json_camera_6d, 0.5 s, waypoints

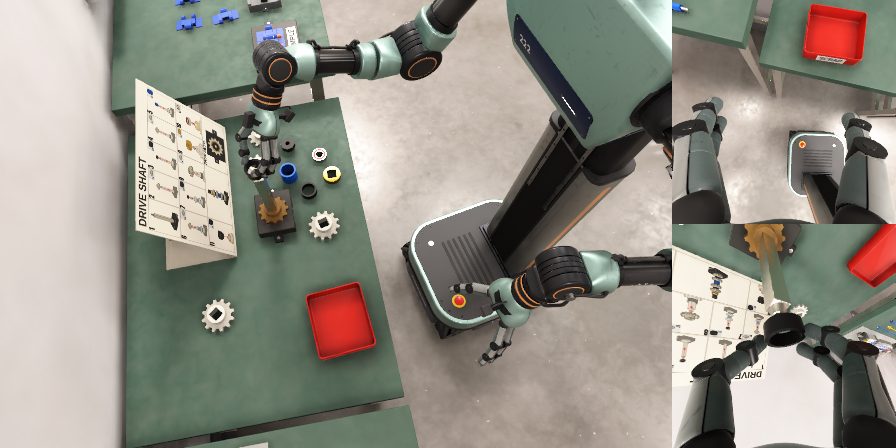R -185 -130 1031, -28 78 56, 70 57 -44, 35, tips 0 -27 145, 12 29 147, -12 21 145. L 272 199 931, -41 51 76, -34 -86 39, 126, tips 0 75 145, 12 -74 147, -12 -74 147. Base. Camera 1155, -7 -39 -92
{"right": {"position": [-0.185, -0.130, 1.031], "rotation": [0.660, -0.269, 0.701, 0.698, 0.566, -0.440], "gripper": 0.035, "thumb": [0.000, -0.027, 0.145], "index": [0.012, 0.029, 0.147], "middle": [-0.012, 0.021, 0.145]}, "left": {"position": [0.272, 0.199, 0.931], "rotation": [-0.849, 0.099, -0.520, -0.338, -0.856, 0.390], "gripper": 0.126, "thumb": [0.000, 0.075, 0.145], "index": [0.012, -0.074, 0.147], "middle": [-0.012, -0.074, 0.147]}, "base": [0.000, 0.000, 0.000]}

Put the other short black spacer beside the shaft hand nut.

{"right": {"position": [-0.168, -0.188, 1.047], "rotation": [0.687, -0.243, 0.685, 0.663, 0.597, -0.453], "gripper": 0.020, "thumb": [0.000, -0.020, 0.144], "index": [0.012, 0.019, 0.145], "middle": [-0.012, 0.021, 0.145]}, "left": {"position": [0.272, 0.199, 0.931], "rotation": [-0.849, 0.099, -0.520, -0.339, -0.856, 0.390], "gripper": 0.126, "thumb": [0.000, 0.075, 0.145], "index": [0.012, -0.074, 0.147], "middle": [-0.012, -0.074, 0.147]}, "base": [0.000, 0.000, 0.000]}
